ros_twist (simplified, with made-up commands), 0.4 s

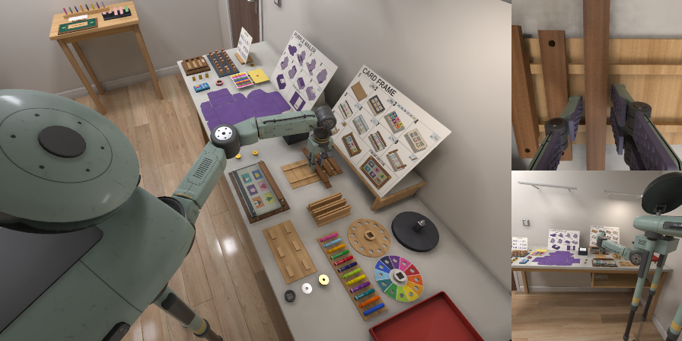R 842 -182 35, 0 0 -100, -80 60 0, 30. Base. Camera 92 -416 920, 51 38 -77, 55 -83 -4

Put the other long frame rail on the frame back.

twist: {linear: {x: 0.000, y: 0.000, z: 0.000}, angular: {x: 0.00, y: 0.00, z: 0.00}}
gripper: {position: 0.013}
cmd_vel: {linear: {x: 0.000, y: 0.000}, angular: {z: 0.000}}
